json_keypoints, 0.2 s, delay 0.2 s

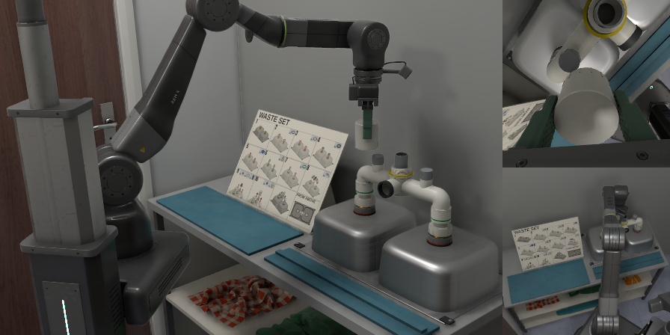R 337 -547 344, 0 1 -100, -100 -8 0, 55. Base. Camera -1185 -648 781, 91 24 -33, 24 -97 -5
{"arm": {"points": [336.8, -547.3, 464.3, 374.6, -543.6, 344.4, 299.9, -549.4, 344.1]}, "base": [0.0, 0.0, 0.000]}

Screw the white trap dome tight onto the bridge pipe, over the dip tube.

{"arm": {"points": [310.9, -628.1, 468.5, 342.7, -619.8, 348.7, 280.2, -636.3, 348.4]}}
